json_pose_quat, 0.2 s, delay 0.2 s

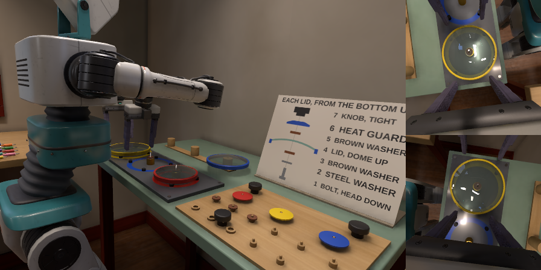R 312 53 56, -1 17 -99, 100 -6 -2, 95. L 324 249 57, -2 -18 -98, -100 6 1, 95. Base. Camera -190 -850 308, 67 71 -19, 73 -68 4
{"right": {"position": [0.312, 0.053, 0.056], "rotation": [0.063, -0.726, -0.682, -0.055], "gripper": 0.095}, "left": {"position": [0.324, 0.249, 0.057], "rotation": [0.070, 0.682, -0.725, 0.058], "gripper": 0.095}, "base": [0.000, 0.000, 0.000]}

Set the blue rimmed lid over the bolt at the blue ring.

{"right": {"position": [0.344, 0.000, 0.104], "rotation": [0.054, -0.719, -0.691, -0.045], "gripper": 0.085}, "left": {"position": [0.351, 0.193, 0.104], "rotation": [0.068, 0.691, -0.717, 0.056], "gripper": 0.085}}
